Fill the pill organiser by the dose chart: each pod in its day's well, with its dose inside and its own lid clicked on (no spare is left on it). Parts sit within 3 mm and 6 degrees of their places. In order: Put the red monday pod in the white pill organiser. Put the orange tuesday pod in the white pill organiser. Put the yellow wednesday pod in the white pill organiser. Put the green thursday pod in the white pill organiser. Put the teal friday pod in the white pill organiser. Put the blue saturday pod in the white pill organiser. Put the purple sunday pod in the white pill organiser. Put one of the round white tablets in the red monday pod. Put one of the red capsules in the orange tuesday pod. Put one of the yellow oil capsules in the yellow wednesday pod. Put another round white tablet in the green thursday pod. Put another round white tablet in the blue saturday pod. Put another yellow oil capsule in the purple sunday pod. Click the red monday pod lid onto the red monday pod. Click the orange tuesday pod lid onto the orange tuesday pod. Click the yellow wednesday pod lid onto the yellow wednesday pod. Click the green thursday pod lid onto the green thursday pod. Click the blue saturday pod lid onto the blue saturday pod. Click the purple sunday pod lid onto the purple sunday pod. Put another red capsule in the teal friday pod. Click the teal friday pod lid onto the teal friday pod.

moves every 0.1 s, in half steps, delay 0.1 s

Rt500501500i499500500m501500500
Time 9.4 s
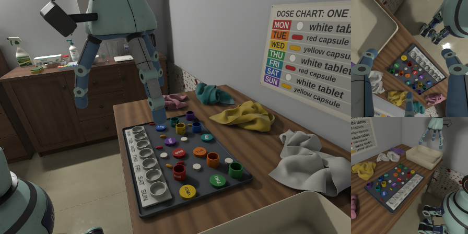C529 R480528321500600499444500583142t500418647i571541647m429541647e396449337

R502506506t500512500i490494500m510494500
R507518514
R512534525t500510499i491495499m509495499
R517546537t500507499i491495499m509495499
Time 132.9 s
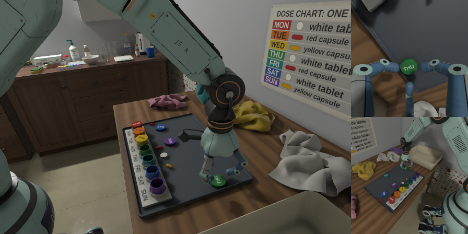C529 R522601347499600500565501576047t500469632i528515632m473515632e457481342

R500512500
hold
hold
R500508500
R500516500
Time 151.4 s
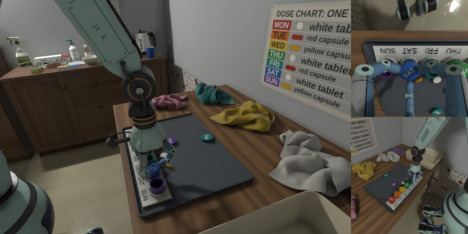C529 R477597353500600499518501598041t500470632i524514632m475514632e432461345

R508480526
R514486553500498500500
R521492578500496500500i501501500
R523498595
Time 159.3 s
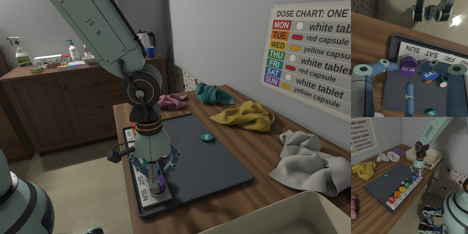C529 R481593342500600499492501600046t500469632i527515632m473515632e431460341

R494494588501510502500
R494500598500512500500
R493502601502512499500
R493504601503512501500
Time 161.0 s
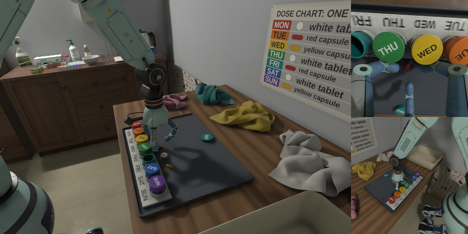C529 R478603390500600500514500599046t500468632i527516632m473515632e436470362

R508498494500522500500t500502500i497498500m503499500
R508498494500516500500t500504500i496498500m504498500
R505502497t500505500i497498501m503498501
Rt500504500i496498500m504498500
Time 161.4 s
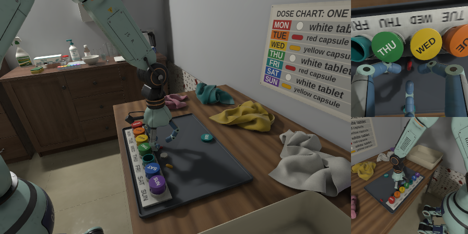C529 R480603389500600500528500596035t500474632i522513632m478513632e437470361

R500502500t500499500i500499500m501500500
Rt500502499i495497498m504497498
Rt500502500i499499500m501499500
Rt500502499i497498499m503498499
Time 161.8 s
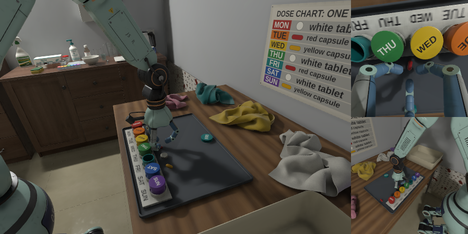C529 R480603389500600500528500596028t500477632i519511632m481511632e437470361

R500502500t500499501i501501501m499501501
R500510500t500502499i496498499m503498499
R500518500t500501501i501501501m499501501
R503520501
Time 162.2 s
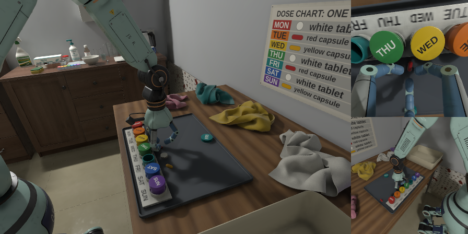C529 R480605389500600500528500596022t500479632i516509632m484509631e438471362

R502516499
R500512500
R500508500
hold
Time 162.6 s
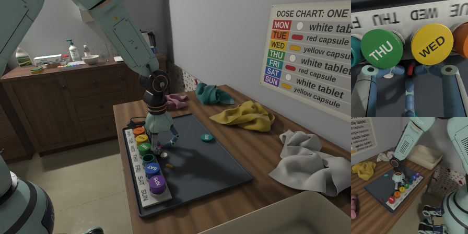C529 R481608389500600500528500596025t500480633i518510633m482510632e440473363

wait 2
Rt500505500i496497500m504498500
hold
Rt500505500i496497500m504497500
Rt500504500i495498500m504497500
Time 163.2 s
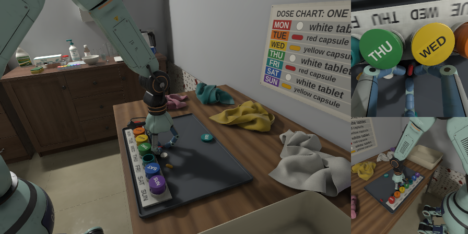C529 R481608389500600500528500596017t500484633i515508633m485509632e440473363

Rt500504500i495498500m504497500
Rt500504500i495498500m504498500
Rt500500499i500500499m504498500
Rt500499499i501500499m504498500
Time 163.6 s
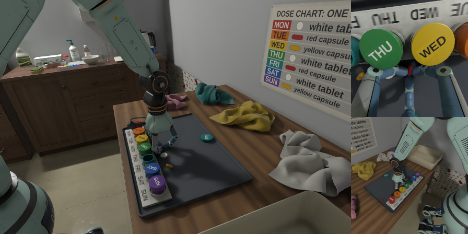C529 R481608389500600500528500596009t500487633i511507633m489506633e440473363

Rt500501499i498498499m501500499
Rt500504498i495497497m502499497
Ri495497498
Rm502499499
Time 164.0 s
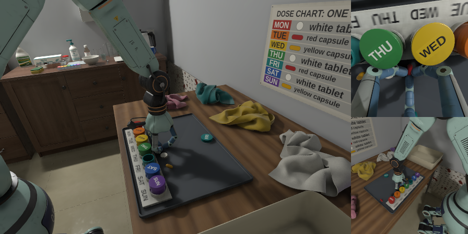C529 R481608389500600500528500596007t500487632i510507633m492505631e440473363

Rm501499500
hold
Ri497496497
hold
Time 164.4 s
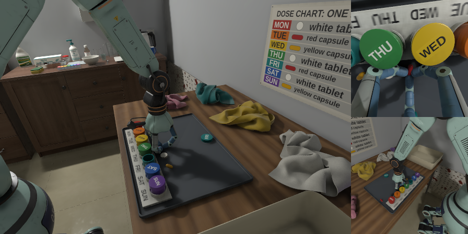C529 R481608389500600500528500596007t500488632i510507633m492505632e440473363

hold
R500490500
R500476500
R498456497
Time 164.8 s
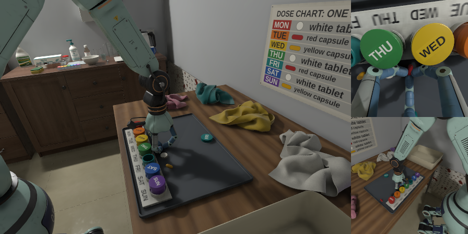C529 R481606389500600500528500596007t500488633i510507633m491505632e439471362

R495444489
R493446464
R486458437
R480476420
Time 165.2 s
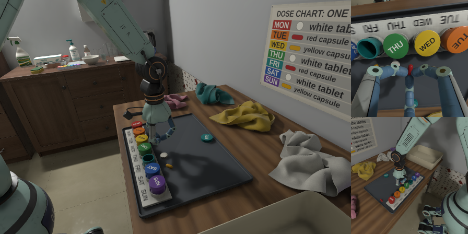C529 R480596385500600500528500596007t500488633i510507633m491505632e433466357

R479492418i497495496m501500500
R483506432t500504498i496495496
R489516452
R495520475
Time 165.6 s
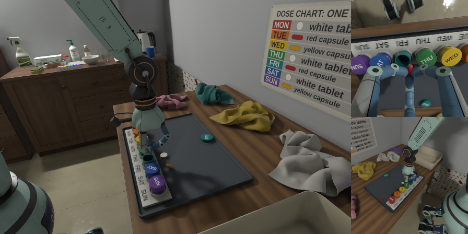C529 R475594369500600501528500596007t500488633i510507633m492505632e429460349

R499520491t500503498i497495497
R500512500
hold
hold
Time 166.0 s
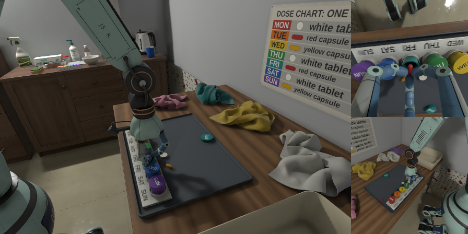C529 R474598366500600500528500596007t500488633i510507633m492505632e431461349

hold
R500502500t500502499i498498498
Rt500501500i499500500m501500500
Rt500498500i502501500m498501500
Rt500495500i504502500m496502500
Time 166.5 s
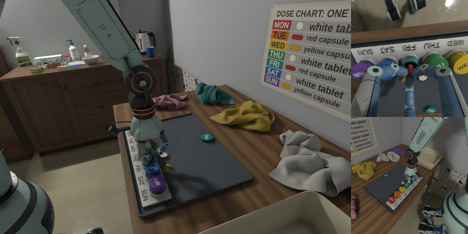C529 R474598366500600500528500596007t500488633i510507633m492505632e431462350

R506492506t500489500i510505499m489506500
R516484513500504500500t500482501i516508499m483510500
R534486525500516500500i513507500m485508501
R552494537500528500500
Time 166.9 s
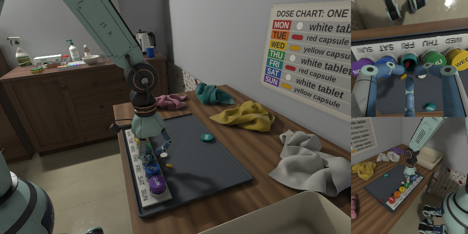C529 R476596367500600500529500596028t500476633i519512632m482510632e430461350

R565498546500534500500
R567498549500536500500
R564498549500536500500t500501499i501500500
R566500547500536500500
